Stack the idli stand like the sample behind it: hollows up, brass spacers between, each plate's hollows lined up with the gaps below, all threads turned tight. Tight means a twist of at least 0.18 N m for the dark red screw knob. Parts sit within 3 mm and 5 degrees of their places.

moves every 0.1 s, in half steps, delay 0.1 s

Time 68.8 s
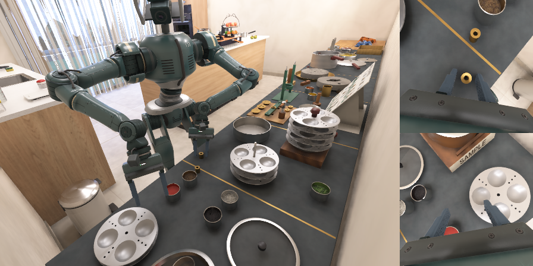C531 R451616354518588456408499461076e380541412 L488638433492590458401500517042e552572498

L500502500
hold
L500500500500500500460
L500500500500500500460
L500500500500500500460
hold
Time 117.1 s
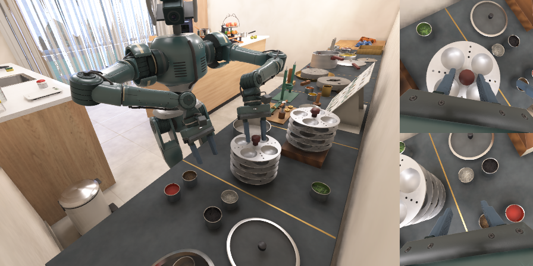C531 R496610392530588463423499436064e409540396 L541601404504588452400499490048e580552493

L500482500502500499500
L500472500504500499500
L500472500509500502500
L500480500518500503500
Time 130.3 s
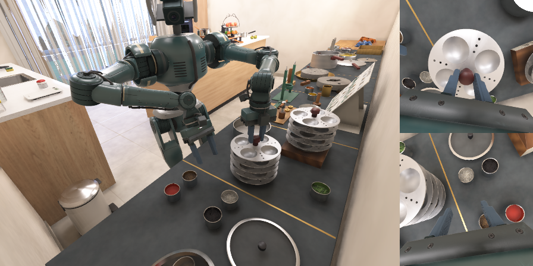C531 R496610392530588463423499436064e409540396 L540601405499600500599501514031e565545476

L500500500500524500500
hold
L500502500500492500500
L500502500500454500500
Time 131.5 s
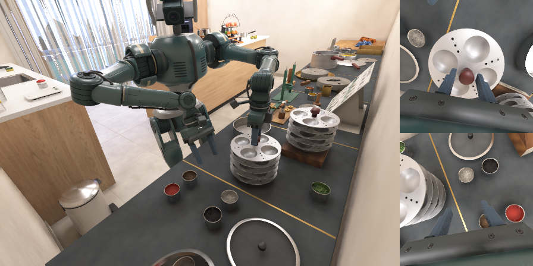C531 R496610392530588463423499436064e409540396 L540601405499600499536501593044e565545476

L500500500500388500500
L500500500500388500500
L500500500498388501500
L500500500498390501500
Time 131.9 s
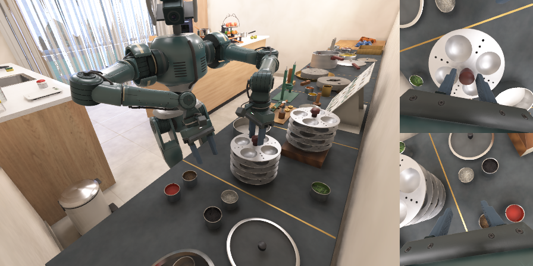C531 R496610392530588463423499436064e409540396 L540601405499600499456500590044e565545476

L500500500500388500500
L500500500500388500500
L500500500500388500500
L500500500501388502500
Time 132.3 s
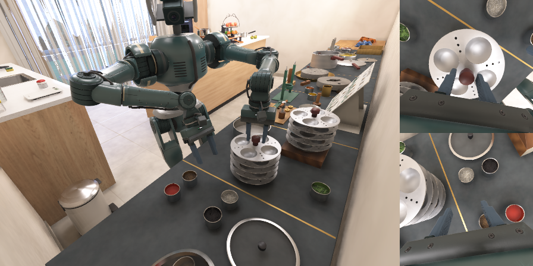C531 R496610392530588463423499436064e409540396 L540601405500600499404500529044e565546476

L500500500501390502500
L500500500500390500500
L500500500500388500500
L498500501500388500500
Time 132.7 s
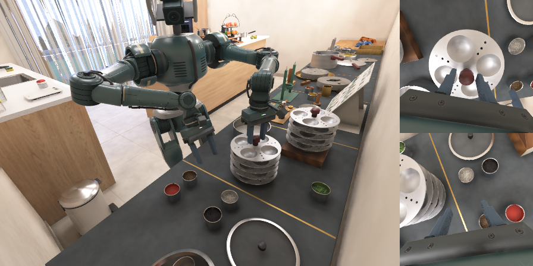C531 R496610392530588463423499436064e409540396 L541601405500600499414499450044e565546476

L500500500500388500500
L500500500500390500500
L500500500500388500500
L500500500500388500500
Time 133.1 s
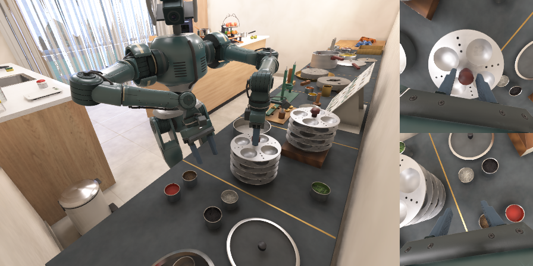C531 R496610392530588463423499436064e409540396 L540601405500600499478499403044e565546476

L500500500501388502500
L500500500501388502500
L500500500500396500500
L500500500500436500500
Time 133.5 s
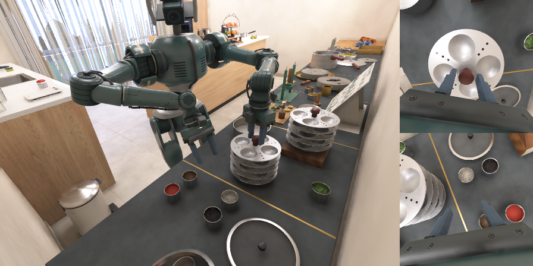C531 R496610392530588463423499436064e409540396 L540601405499600500557500418044e565547476

L500500500500476500500
hold
hold
L498500501500500500497
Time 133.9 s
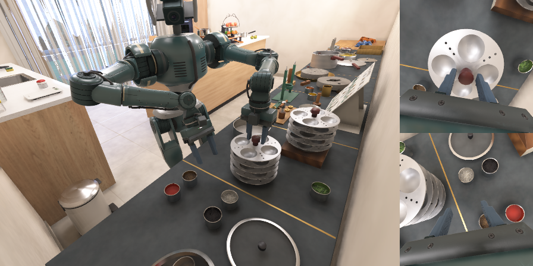C531 R496610392530588463423499436064e409540396 L541601405500600500578500438044e565547476

hold
L500500500500500500497
hold
L500500500500502500497
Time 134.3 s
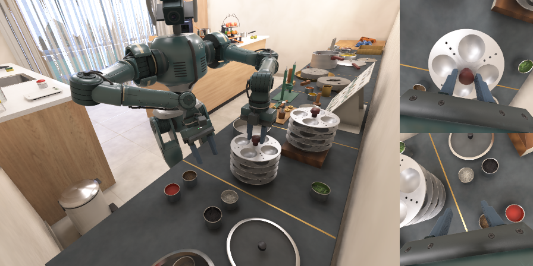C531 R496610392530588463423499436064e409540396 L540601405500600500578500438038e565547476

hold
L500500500500500500497
hold
L500500500500500500497
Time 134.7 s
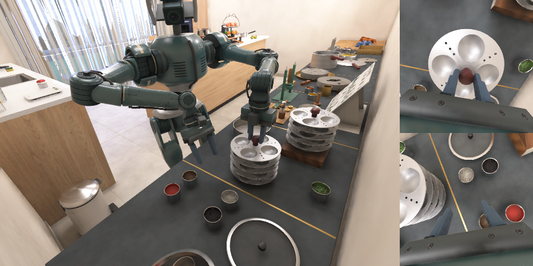C531 R496610392530588463423499436064e409540396 L540601405500600500578500437032e565547476

hold
L500500500500508500500
L500500500500544500500
L500500500500586500500
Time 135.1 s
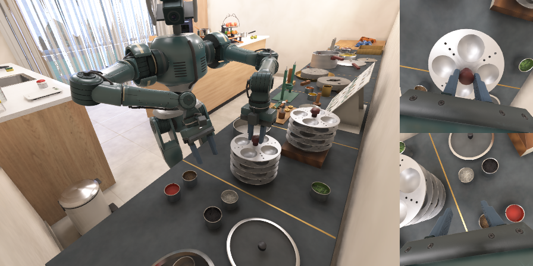C531 R496610392530588463423499436064e409540396 L540601405500600500574500433031e565547476

L500500500500608500500
L502500499500612500500
L502500499500612500500
L502500499500612500500
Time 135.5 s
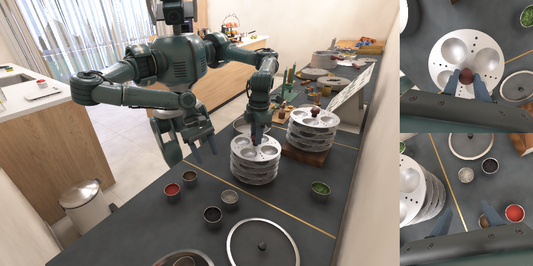C531 R496610392530588463423499436064e409540396 L540601405500600500506500400031e565547476

L502500499499610498500
L502500499499610498500
L502500499500612500500
L500500500500612500500
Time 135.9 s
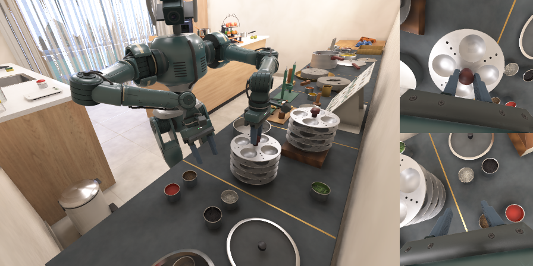C531 R496610392530588463423499436064e409540396 L540601405500600499431499428031e565546476

L500498500500612500500
L500498500500612500500
L500498500500612500500
L500498500498612501500
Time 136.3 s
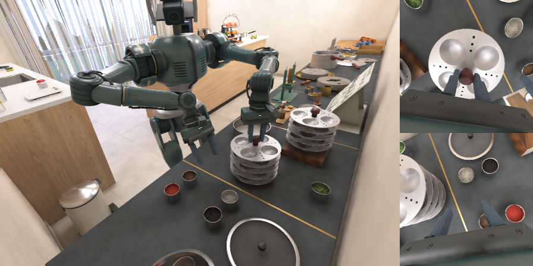C531 R496610392530588463423499436064e409540396 L540601405499600499400499502031e565546476

L500498500498612501500
L500498500499612498500
L500498500499610498500
L500498500500612500500
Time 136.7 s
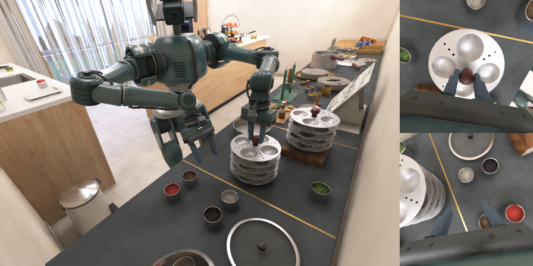C531 R496610392530588463423499436064e409540396 L540601405500600499433501574031e566545477

L500498500500612500500
L500498500500612500500
L500498500500612500497
L500498500500612500500
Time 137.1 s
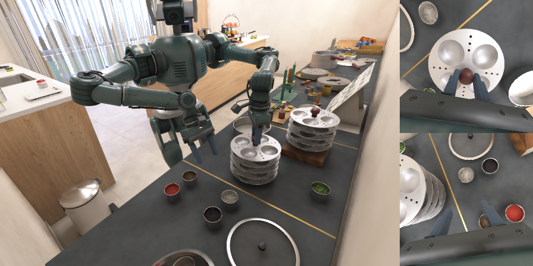C531 R496610392530588463423499436064e409540396 L540601405499600499509501600031e565545477

L500498500500612500500
L500498500500612500500
L500498500500612500500
L500498500499612498500
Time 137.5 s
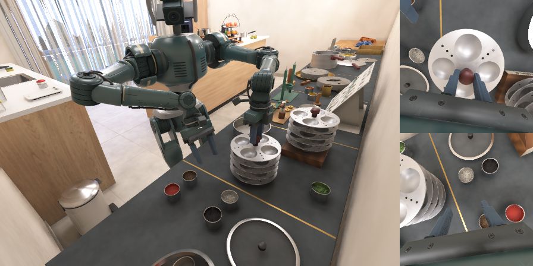C531 R496610392530588463423499436064e409540396 L540601405499600500579501561030e565545476

L500498500499612498500
L500498500500604500514
L500498500500566500500
L500498500500524500500
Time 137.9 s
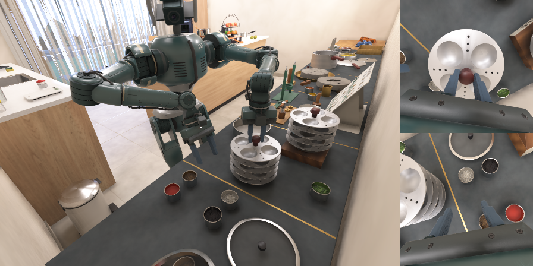C531 R496610392530588463423499436064e409540396 L540601405499600500599501490035e565545476

L500502500500504500500
L500502500500492500500
L500502500500454500500
L500500500500414500500
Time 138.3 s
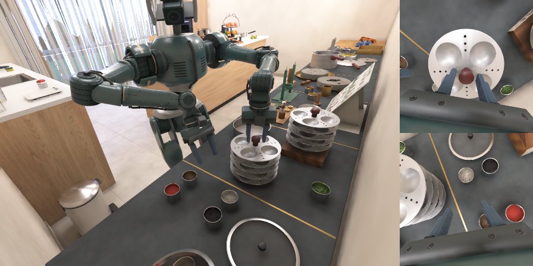C531 R496610392530588463423499436064e409540396 L540601405499600500600501491045e565545476

L500500500500394500500
L500500500501390502500
L500500500501388502500
L500500500500388500500
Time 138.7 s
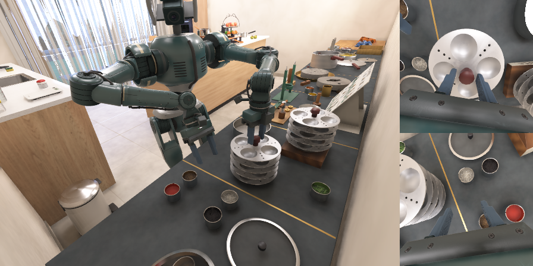C531 R496610392530588463423499436064e409540396 L540601405499600500578501563045e565545476

L500500500500388500500
L500500500500388500500
L500500500500388500500
L500500500500388500500
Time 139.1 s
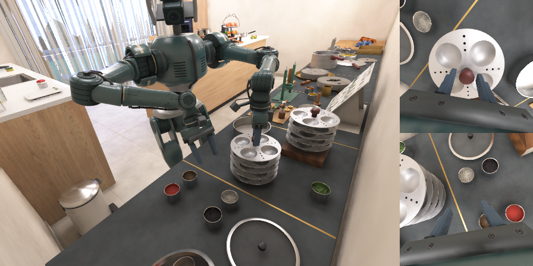C531 R496610392530588463423499436064e409540396 L541601405499600499506501600045e565545476

L500500500500388500500
L500500500500388500500
L500500500500390500500
L500500500500388500500
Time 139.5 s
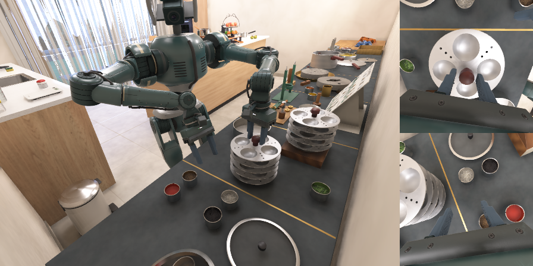C531 R496610392530588463423499436064e409540396 L540601405499600499431500572045e565545476

L500500500500388500500
L500500500500388500500
L500500500500390500500
L500500500500390500500
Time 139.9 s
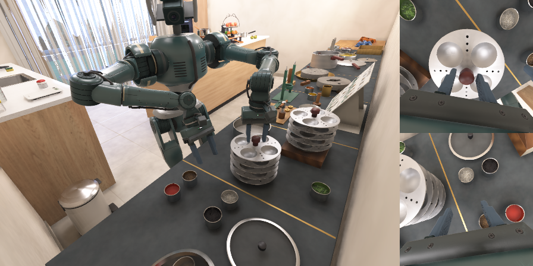C531 R496610392530588463423499436064e409540396 L541601405500600499400500499045e565545476

L500500500500388500500
L500500500500388500500
L500500500500390500500
L500500500500388500500
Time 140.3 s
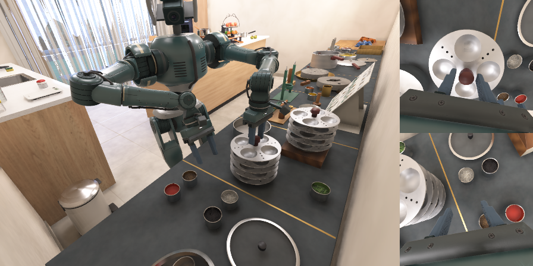C531 R496610392530588463423499436064e409540396 L541601405500600499433499426045e565546476

L500500500500388500500e498512501
L498500501500388500500
L500500500500388500500
L500500500500388500500
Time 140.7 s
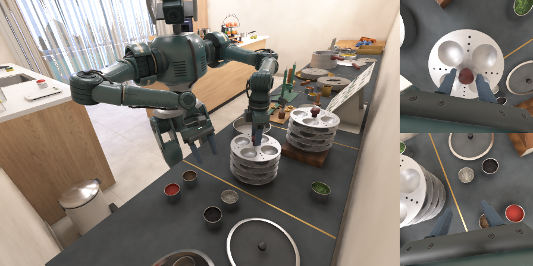C531 R496610392530588463423499436064e409539396 L540601405500600500509500400045e565547476

L500500500500390500500
L500500500500396500500
L501500502501434502500
L501500502501476502500
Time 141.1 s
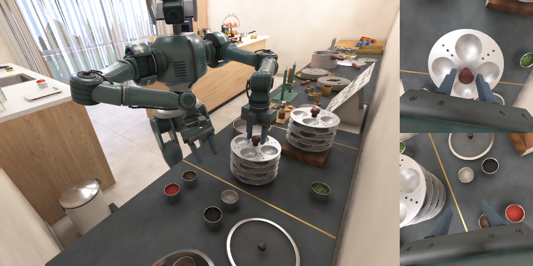C531 R496610392530588463423499436064e409539396 L540601405500600500575500434045e564548476

L500500500500496500500
hold
L500500500500502500497
hold
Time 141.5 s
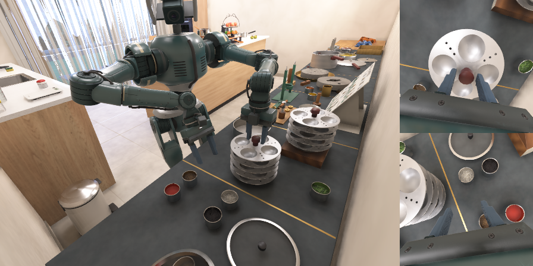C531 R496610392530588463423499436064e409539396 L540601405499600500578500438045e565548476

L500500500500500500497
hold
L500500500500500500497
hold
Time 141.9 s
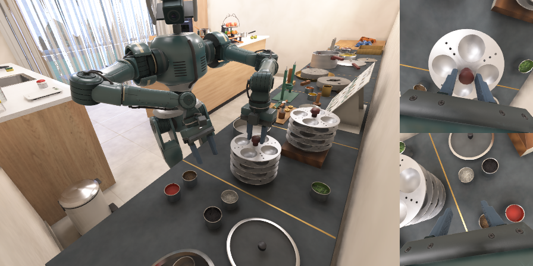C531 R496610392530588463423499436064e409539396 L540601405499600500578500437036e565548476

L500500500500500500497
hold
L500500500500500500497
hold
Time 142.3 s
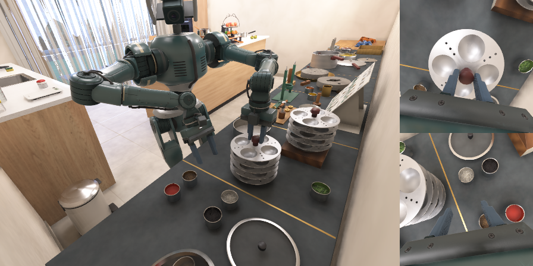C531 R496610392530588463423499436064e409539396 L540601405499600500578500437031e565548476

L500500500500500500497
hold
L500500500500508500500
L500500500500546500500
L500500500500586500500
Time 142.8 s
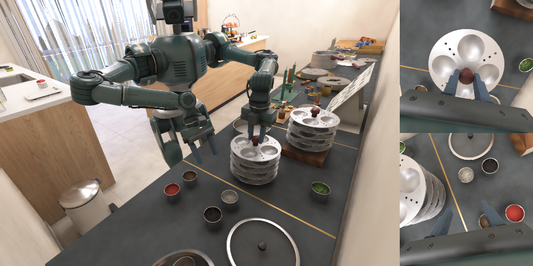C531 R496610392530588463423499436064e409539396 L540601405499600500574500433031e565548476

L500500500500608500500
L500500500500612500500
L502500499500610500500
L502500499500612500500
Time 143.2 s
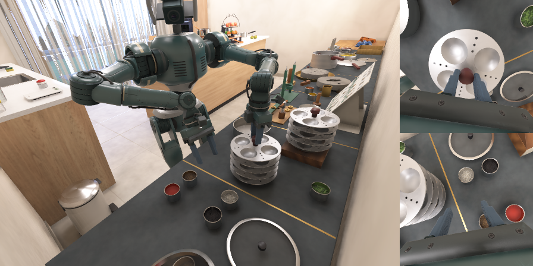C531 R496610392530588463423499436064e409539396 L540601405500600500516500401031e565547476

L502500499499612498500
L502500499498612499500
L502500499500612500500
L500500500500612500500
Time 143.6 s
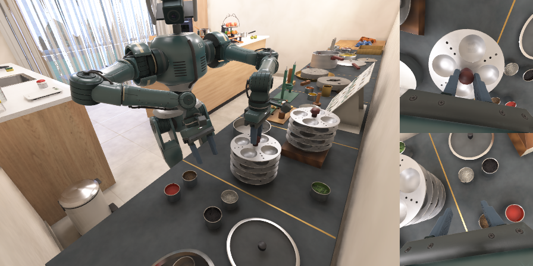C531 R496610392530588463423499436064e409539396 L540601405500600499431499428031e565547476

L500500500500612500500
L500500500500612500500
L500500500500612500500
L500500500500612500500
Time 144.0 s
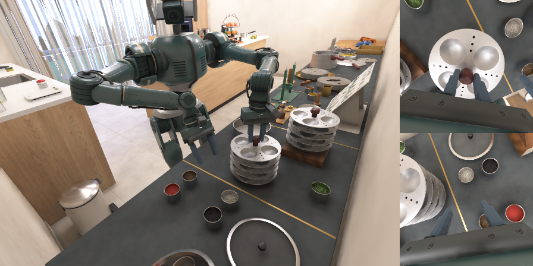C531 R496610392530588463423499436064e409539396 L540601405500600499400500502031e565546477

L499500498500612500500
L499500498500612500500
L500500500498612501500
L500498500498610501500
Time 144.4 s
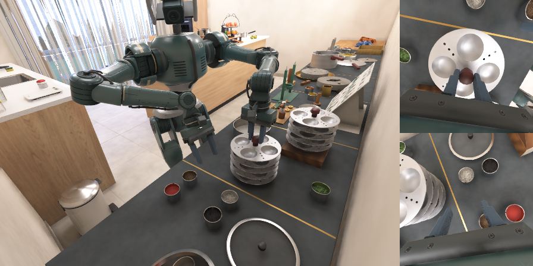C531 R496610392530588463423499436064e409539396 L540601405499600499433500574031e565546476

L500498500500610500500
L500498500499612498500
L500498500499612498500
L500498500500612500500
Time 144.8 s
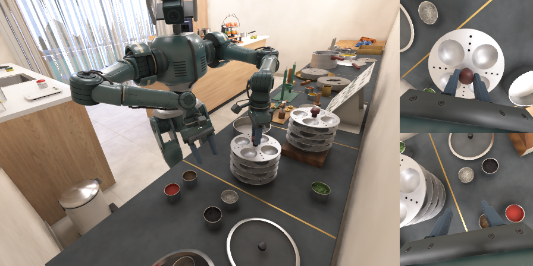C531 R496610392530588463423499436064e409539396 L540601405499600499499501600031e565545477

L500498500500612500500
L500498500500612500500
L500498500500612500500
L500498500500610500500
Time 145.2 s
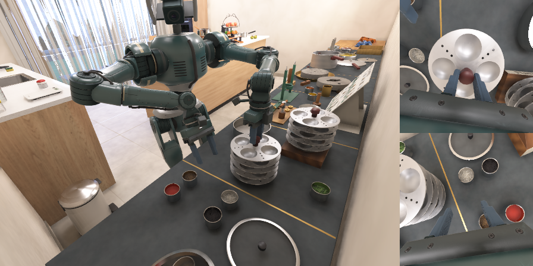C531 R496610392530588463423499436064e409539396 L540601405499600500579501561031e565545476

L500498500500610500500
L500498500500606500513
L500498500500568500500
hold
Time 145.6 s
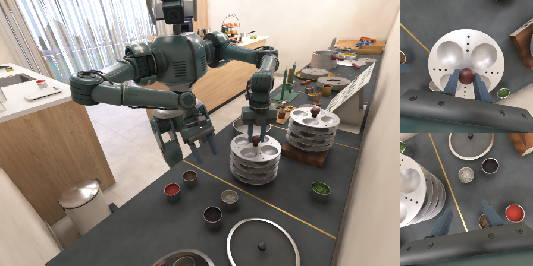C531 R496610392530588463423499436064e409539396 L540601405499600500599501489036e565545476

hold
L500502500500492500500
L500502500500454500500
L500500500500414500500
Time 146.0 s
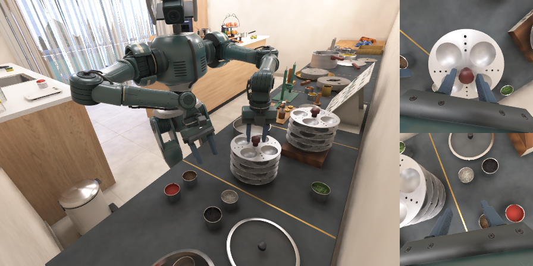C531 R496610392530588463423499436064e409539396 L540601405499600500600501491044e565544476

L500500500500394500500
L500500500500388500500
L500500500500388500500
L500500500500388500500
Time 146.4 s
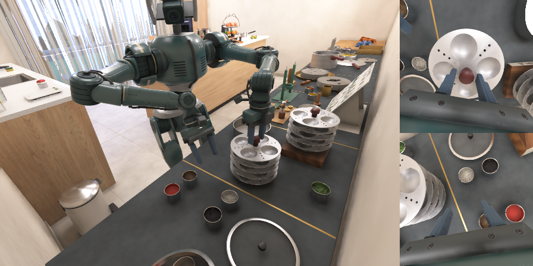C531 R496610392530588463423499436064e409539396 L540601405499600500577501563044e565545476

L500500500500388500500
L500500500500390500500
L500500500500388500500
L500500500500388500500
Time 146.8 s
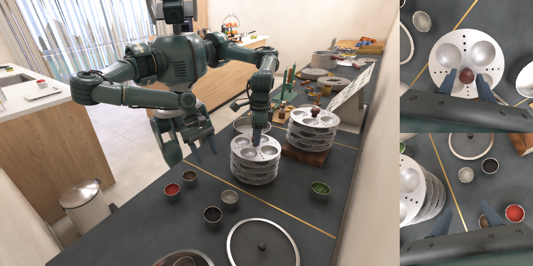C531 R496610392530588463423499436064e409539396 L540601405499600499506501600044e565545476

L500500500500388500500
L500500500498388501500
L500500500498390501500
L500500500500388500500
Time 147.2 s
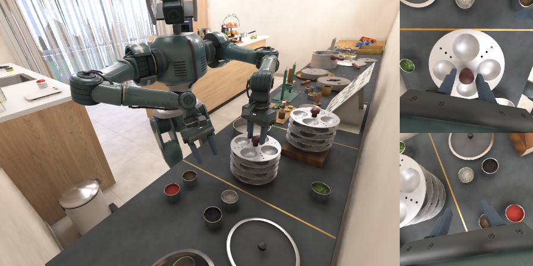C531 R496610392530588463423499436064e409539396 L540601405499600499431501573044e565545477

L500500500501388502500
L500500500500388500500
L500500500500388500500
L500500500500388500500
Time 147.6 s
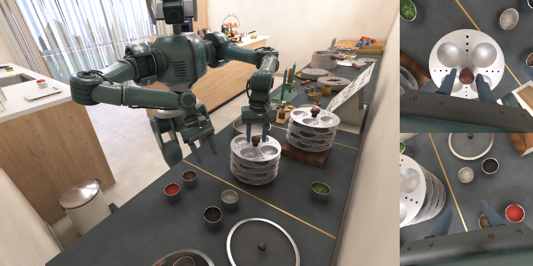C531 R496610392530588463423499436064e409539396 L541601405500600499400500499044e565546477

L500500500500388500500
L500500500500388500500
L500500500500388500500
L500500500500390500500
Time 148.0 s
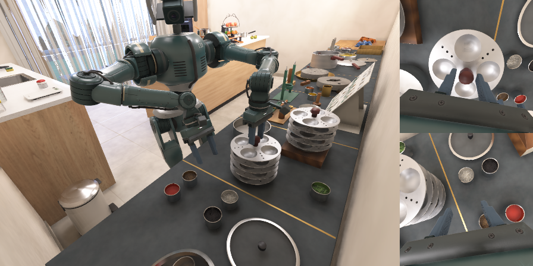C531 R496610392530588463423499436064e409539396 L540601405500600499433499426044e565546476

L500500500501388502500
L500500500501388502500
L500500500500388500500
L500500500500390500500
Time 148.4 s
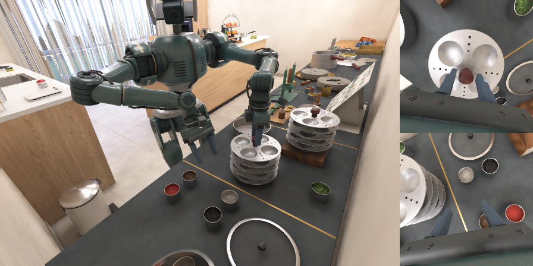C531 R496610392530588463423499436064e409539396 L541601405500600500509500400044e565547476

L498500501500388500500
L500500500500394500500
L500500500500434500500
hold
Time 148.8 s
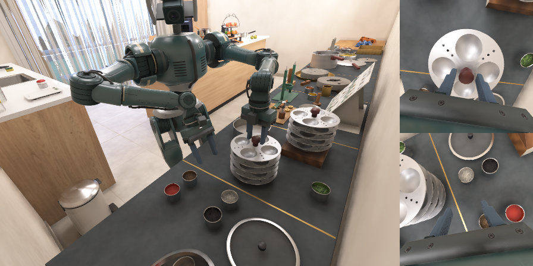C531 R496610392530588463423499436064e409539396 L540601405500600500576500434044e565547476

hold
L500500500500500500500
hold
L500500500500500500497
hold
L500500500500500500497
